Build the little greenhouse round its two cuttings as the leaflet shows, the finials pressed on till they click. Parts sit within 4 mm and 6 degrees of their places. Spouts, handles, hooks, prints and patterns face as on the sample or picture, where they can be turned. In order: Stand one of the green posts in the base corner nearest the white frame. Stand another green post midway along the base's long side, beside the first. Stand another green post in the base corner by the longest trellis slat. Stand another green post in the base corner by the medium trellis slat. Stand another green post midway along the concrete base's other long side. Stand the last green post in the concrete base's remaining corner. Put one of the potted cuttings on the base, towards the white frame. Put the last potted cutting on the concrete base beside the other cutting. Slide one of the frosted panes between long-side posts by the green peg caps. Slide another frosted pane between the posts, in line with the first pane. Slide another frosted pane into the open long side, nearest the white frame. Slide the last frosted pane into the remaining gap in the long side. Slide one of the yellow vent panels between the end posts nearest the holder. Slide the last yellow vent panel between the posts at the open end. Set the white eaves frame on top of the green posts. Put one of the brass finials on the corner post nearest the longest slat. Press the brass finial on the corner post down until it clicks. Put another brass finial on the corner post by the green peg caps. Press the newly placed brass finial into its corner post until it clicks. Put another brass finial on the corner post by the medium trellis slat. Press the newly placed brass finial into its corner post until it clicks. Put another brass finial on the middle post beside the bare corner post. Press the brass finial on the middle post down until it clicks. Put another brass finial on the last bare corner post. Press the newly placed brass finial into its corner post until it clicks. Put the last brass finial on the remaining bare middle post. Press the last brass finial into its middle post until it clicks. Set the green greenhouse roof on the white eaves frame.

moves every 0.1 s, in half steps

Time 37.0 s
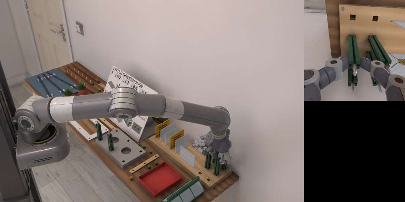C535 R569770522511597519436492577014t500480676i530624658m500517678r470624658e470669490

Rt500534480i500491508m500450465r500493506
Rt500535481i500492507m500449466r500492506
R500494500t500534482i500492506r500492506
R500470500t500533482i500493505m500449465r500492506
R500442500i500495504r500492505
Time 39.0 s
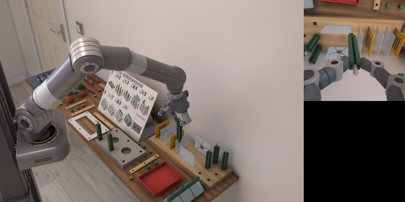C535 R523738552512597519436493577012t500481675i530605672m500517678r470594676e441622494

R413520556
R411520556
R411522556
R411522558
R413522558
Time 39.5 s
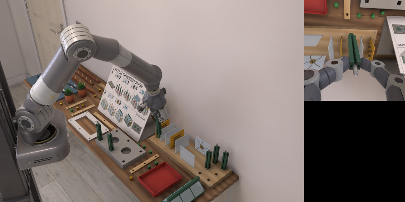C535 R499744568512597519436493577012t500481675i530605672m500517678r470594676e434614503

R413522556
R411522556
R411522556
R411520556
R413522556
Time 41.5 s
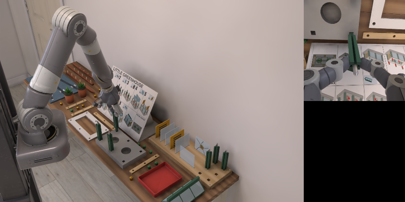C535 R443763605510597520435491576012t500481675i530605672m500517678r470594676e421612540

R500510502500498500500
R498512500
R498510498
R500512498
R500514500
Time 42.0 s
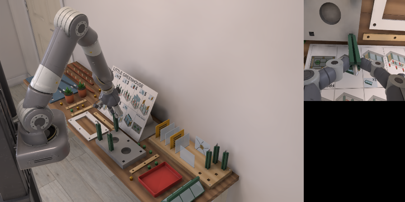C535 R443765605510597520435491575012t500482675i530605672m500517678r470594676e421613543

R500514500
R500516498
R500516498
R500516500
R500518500
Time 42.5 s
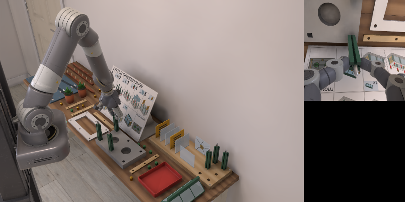C535 R443768605510597520435491575012t500482674i530605672m500517678r470594676e422614545

R500518498
R500514498
hold
hold
R500508500t500522490i500502499m500463480
R500506500t500505498i500501500m500490497
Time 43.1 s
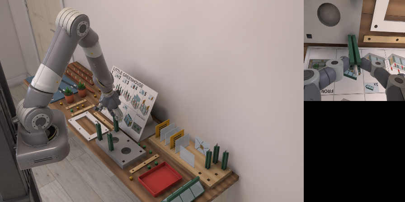C535 R443769605510597521435491575012t500482674i530606672m500517678r470594676e422615546

R500504500t500499500m500501500
R500496500t500498500m500502500
R500474498t500497500m500503500
R502448498t500496500i500503498m500504500r500504498
R505426495t500494501i500508494m500504500r500515493
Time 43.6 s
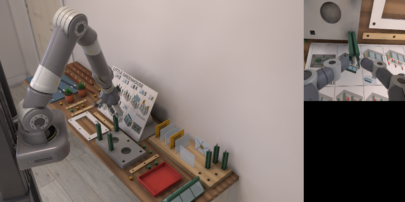C535 R443761605510597520435491575021t500477675i530605672m500522678r470596675e421612540

R515424490t500498501i500514489m500502500r500522488
R541450476498500502500t500499501i500512491r500519488
R569480460497500504500i500511492m500499500r500515489
R586496452i500515488r500510492
R592500447499500504500i500512490r500507494
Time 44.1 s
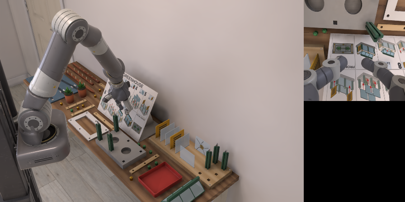C535 R459752595508598519435491575024t500475676i530619662m500523678r470622659e424609525

R590502446497502504500r500504497
R591502445496502503500
R591502445496500503500i500503497
R591500445496500503500
R591500445496502503500
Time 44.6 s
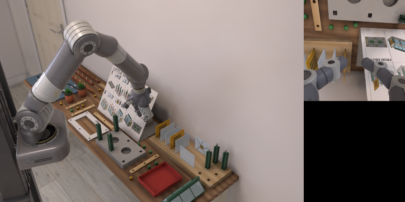C535 R484752580504599516435490576024t500475676i530622659m500523678r470625657e436615513

R592502447496502503500i500504497
R592502447496500503500
R590500447496500503500i500502498
R590500447496502503500
R590500447496502503500
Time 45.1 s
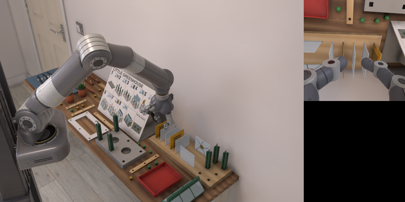C535 R509752565501599513436490576024t500475676i530625657m500523678r470625657e446625505

R591500445496500501500
R591500445496500501500e538544481
R590502447496500503500
R590502447496500503500
R592500447496502503500
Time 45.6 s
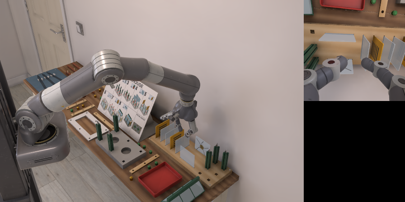C535 R534752549498599510436491577024t500475676i530625657m500523678r470625657e457638500

R592500447496502503500
R592502447496500501500
R590504449496500501500
R580510453496500501500
R566520463496500501500
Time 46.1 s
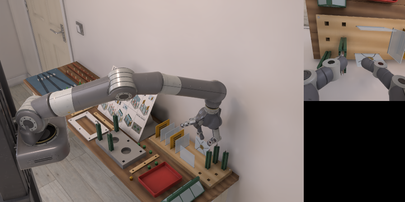C535 R557754535495600507437491577024t500475676i530625657m500523678r470625657e468657504

R539532477
R515536492
R502522500
hold
hold
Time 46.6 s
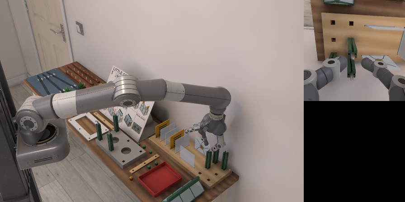C535 R561760533495600506437492577024t500475676i530625657m500523678r470625657e471666506

hold
R500512498500502500500
R500526498
R500536500
R500538500
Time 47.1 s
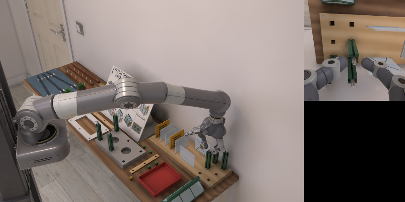C535 R561766533495600506437492578024t500475676i530625657m500523678r470625657e472669506

R498530500
R500518500t500504500m500496500
R500510500t500505500m500495500
Rm500495500
R500502500t500505500m500495500
Rt500506498i500499501m500489496
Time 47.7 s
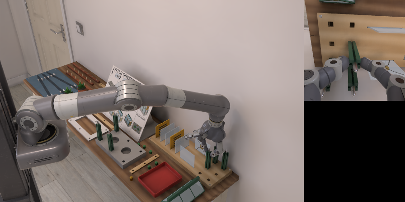C535 R561770533495600506437492578016t500479676i530625657m500519679r470625657e473671506

Rt500519491i500494505m500469484r500496503
Rt500531483i500493506m500453470r500493506
Rt500534481i500493506m500450466r500492507
Rt500534481i500492506m500450466r500492506
R500496500t500533482i500492506r500492506
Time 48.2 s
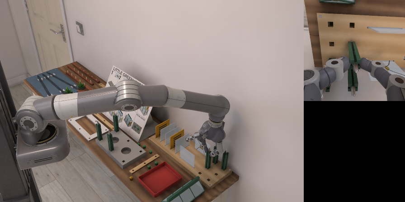C535 R561770533495600506437492578012t500482675i530615665m500517677r470615665e473671506

R500474500i500492506m500449466r500492506
R500446500i500492505r500492505
R498418500i500492505r500493505
R496402501r500497502
R484398502i500493504r500497502
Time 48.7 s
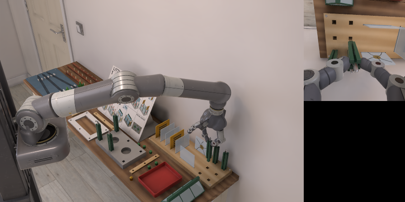C535 R560751533495600506437492578012t500482675i530604672m500517677r470607671e470662506

R468406502r500501499
R444428506e460416471
R420454507
R406482509i500498501
R401506511
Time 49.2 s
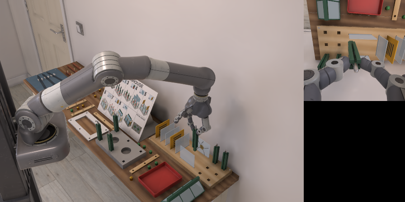C535 R540737535496600506437493578012t500482675i530599675m500517677r470603673e457638499

R399520512
R399524512
R399524512
R398524510
R399524512
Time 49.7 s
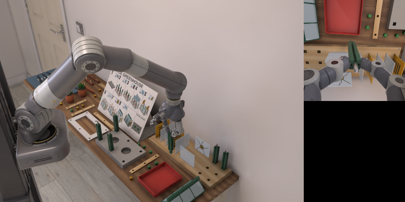C535 R512744539496600506437493578012t500482675i530599675m500517677r470603673e443623495

R398524510
R399524512
R399524512
R401524511
R401524511
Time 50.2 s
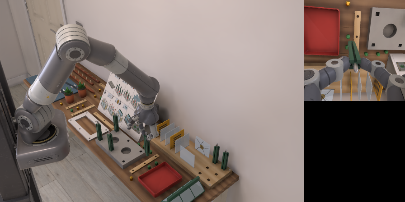C535 R484751542496600506437493578012t500482675i530599675m500517677r470603673e431613497

R400524509
R401524511
R405524511
R415524510
R440526506
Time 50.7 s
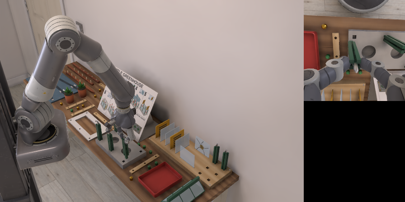C535 R459758545496600506437493578012t500482675i530599675m500517677r470603673e423607502

R470528502
R490520501
R498508500
hold
hold
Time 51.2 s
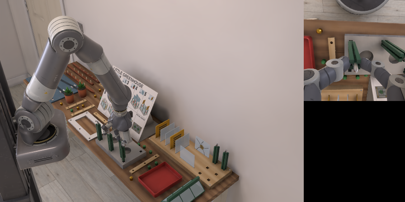C535 R456762545495600506437492578012t500482675i530599675m500517677r470603673e425608503

hold
R502500500502498502500
R504504499
R504508497500498502500
R502510500
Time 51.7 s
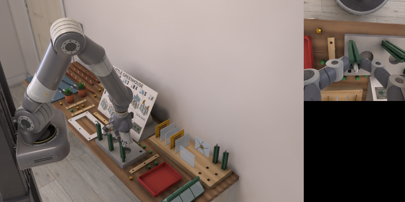C535 R457763545494600507436491577012t500482675i530599675m500517677r470603673e427609502

R500510500
R498510500
R500510500
R500512500
R500514500
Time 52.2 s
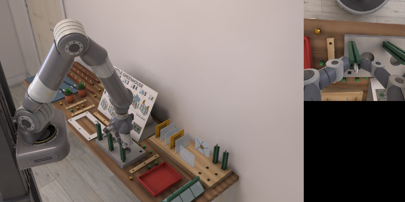C535 R457766545494600507436491577012t500482674i530599675m500517677r470603673e429611503

R498514500
R500516500
R500516498
R500516498
R498516500
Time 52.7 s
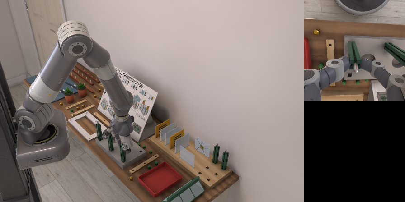C535 R457769545494600507436491577012t500482674i530599675m500518677r470603673e432613504

R500512500
R500508500
hold
hold
R500506500t500523489i500499500m500461479r500504498
R500504500t500507498m500487496r500501499
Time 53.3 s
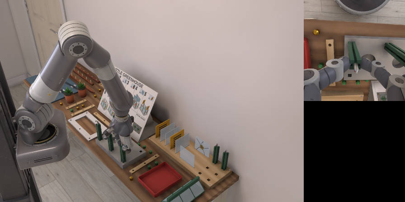C535 R457769545494600507436491577012t500482674i530598675m500518677r470604673e432613504

R500502500t500499500i500501500m500501500r500499500
R500496500t500498500i500501500m500502500r500499501
R500472500t500497500m500502500
R502444500t500497500m500502500
R514426498502500500500t500497500i500503498m500503500r500502499
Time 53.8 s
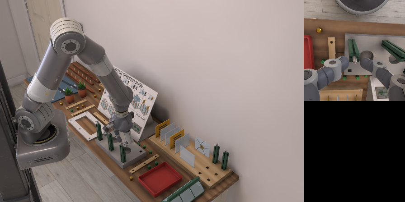C535 R457760545494600507436491576020t500478675i530599675m500521678r470604673e426609502

R532426500502500498500t500498500i500513492m500501500r500511492
R566454497503500496500t500498501i500519487m500501500r500514490
R594486497505500495500i500519487r500510493
R609504497505500495500i500514489r500515488
R610506495505500493500i500508493r500510492
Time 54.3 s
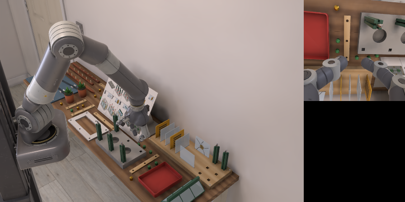C535 R480753544498599511436490576024t500476676i530621660m500523678r470619662e426610497

R607504498505502491500i500505496r500506495
R607504498505502491500r500503497
R610504495505500491500r500502498
R610504495507500491500r500502498
R609504497507500491500r500504496
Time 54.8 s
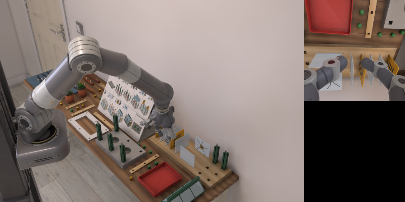C535 R507754543504599516436491576024t500475676i530625657m500523678r470622660e441621492

R609504497505500491500
R609506497505502491500
R609506497505502491500
R609504497505500491500r500503497
R607504498507500491500
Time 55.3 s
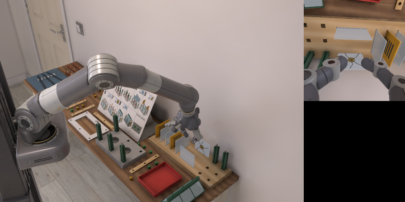C535 R540755542511597521435491576024t500475676i530625657m500523678r470621660e455637491

R608504495507502489500
R608504495505502489500
R603504498505500491500r500503497
R593506500505500491500
R564516499
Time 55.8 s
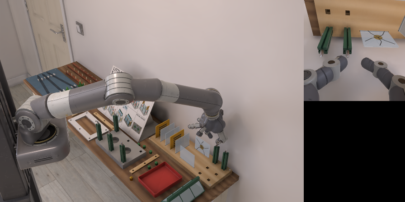C535 R568757541517595525435492576024t500475676i530625657m500523678r470620661e467656494

R532524500r500503497
R512516502501500496500
R504504501r500503497
Rr500503497
Rr500503497
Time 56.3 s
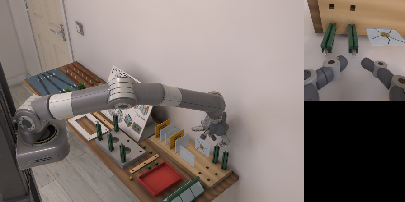C535 R571760541519595526435492575024t500475676i530625657m500523678r470618663e469661495

R498502502r500507494
R498512500500502500500
R498526498r500507494
R498536500
R500536500
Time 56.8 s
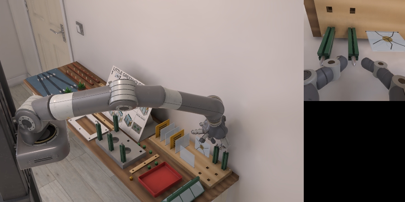C535 R570766541519595526436492576024t500475676i530625657m500523678r470625657e469663495

R500528500
R500520500t500504500m500496500
R500510500t500505500m500495500
R498504500t500505500
R498502500t500505500m500495500
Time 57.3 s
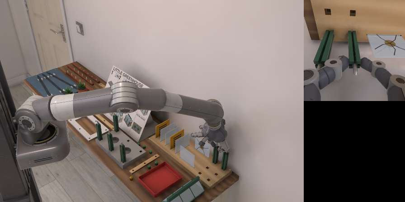C535 R570770541519595526435492576017t500479676i530625657m500520678r470625657e470666495

Rt500506498m500489496r500499501
R500504500t500519491i500496503m500469485r500496503
Rt500531483i500493506m500453470r500493506
R500502500t500534480i500492507m500450466r500492507
Rt500534481i500492506m500449466r500492506
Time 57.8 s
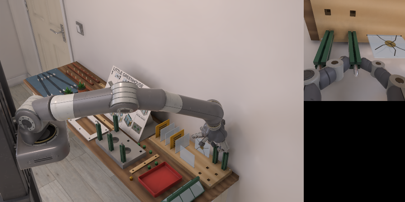C535 R570770541519595526436492576012t500482675i530618663m500518677r470618663e470666495

R500496500t500533482i500492506r500492506
R500472500i500492506r500492506
R500442500i500492505r500492505
R500414500e485460496
R496398501e481452496
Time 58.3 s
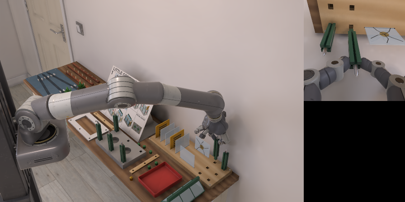C535 R570756541519595526436492576012t500482675i530606671m500518677r470606671e468660495

R484396504i500495503r500495503e475440497
R467402512i500494503r500494503
R440424522
R419450529
R406480535i500496502r500496502
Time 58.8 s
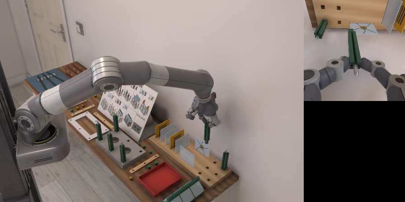C535 R555736547520595526436493576012t500482675i530599674m500518677r470599674e457640493

R400500538
R400512538
R402516537
R400516538
R400516538
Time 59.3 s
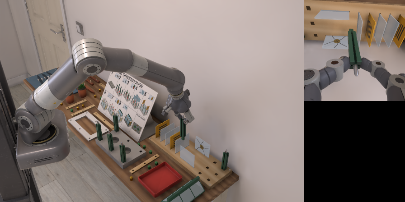C535 R528739557520595526436493576012t500482675i530597676m500518677r470597676e444624494

R400516538
R402516537
R402516537
R400516538
R400516538
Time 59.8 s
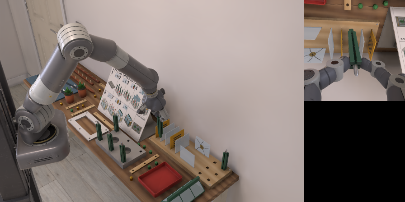C535 R500744568520595526436493576012t500482675i530597676m500518677r470597676e433614501

R400516538
R400516538
R402516537
R402516537
R404518535
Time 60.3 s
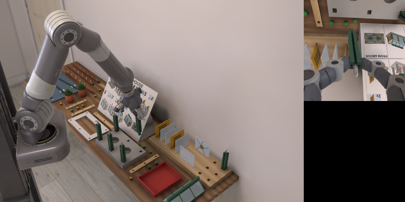C535 R473749579520595526436493576012t500482675i530597676m500518677r470597676e421606512

R423528529e483494541
R444540522e503506540
R460546516e508510547
R475546509
R486540504
